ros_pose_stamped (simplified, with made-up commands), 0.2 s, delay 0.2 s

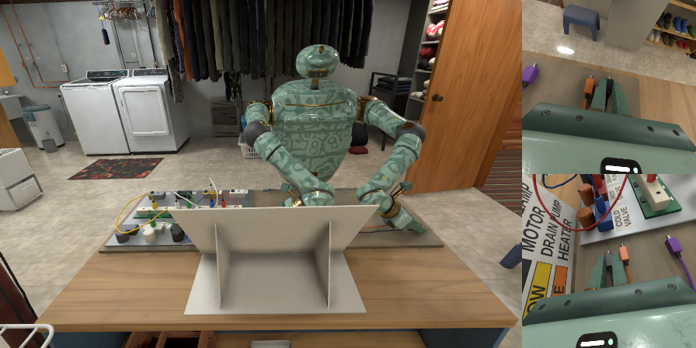R 571 -240 27, -1 -82 -57, -100 2 -2, 12. L 597 247 27, 5 82 -57, 100 -6 0, 12. Base. Camera 1212 -262 537, -90 2 -43, 3 100 -3
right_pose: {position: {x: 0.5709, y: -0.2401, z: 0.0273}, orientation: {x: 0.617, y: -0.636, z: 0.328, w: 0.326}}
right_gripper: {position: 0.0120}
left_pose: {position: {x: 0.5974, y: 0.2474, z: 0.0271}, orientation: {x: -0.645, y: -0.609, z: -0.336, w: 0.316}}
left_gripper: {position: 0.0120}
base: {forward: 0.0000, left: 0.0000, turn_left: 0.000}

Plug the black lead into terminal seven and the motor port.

right_pose: {position: {x: 0.5702, y: -0.2370, z: 0.0528}, orientation: {x: 0.621, y: -0.646, z: 0.314, w: 0.313}}
right_gripper: {position: 0.0000}
left_pose: {position: {x: 0.5962, y: 0.2436, z: 0.0516}, orientation: {x: -0.635, y: -0.630, z: -0.330, w: 0.302}}
left_gripper: {position: 0.0001}
base: {forward: 0.0000, left: 0.0001, turn_left: 0.000}
